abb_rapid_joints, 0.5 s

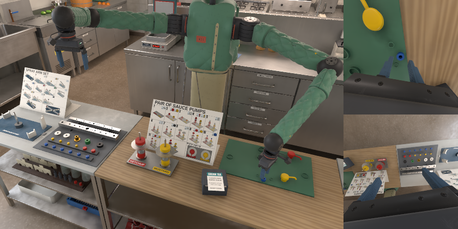R joints 107 56 -92 79 97 -103 23, 863 -516 585, 0 0 -100, 0 -100 0, 110. L joints 80 53 -112 90 83 -60 99, 783 408 54, 0 0 -100, 86 -50 0, 40. Torso joints 780. Base. Camera 1820 172 1044, -81 -20 -55, -24 97 0
T_ROB_R: MoveAbsJ [106.6,56.3,-92.1,78.8,96.6,-102.8,23.0], vmax, fine, tool0;
T_ROB_R: g_MoveTo 110.0;
T_ROB_L: MoveAbsJ [80.4,53.2,-111.7,89.7,83.4,-60.2,99.1], vmax, fine, tool0;
T_ROB_L: g_MoveTo 39.9;
Set_torso [780.3];
Set_base [0.0,0.0,0.0];

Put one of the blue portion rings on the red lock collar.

T_ROB_L: MoveAbsJ [79.8,53.1,-111.7,89.1,83.3,-59.7,99.1], vmax, fine, tool0;
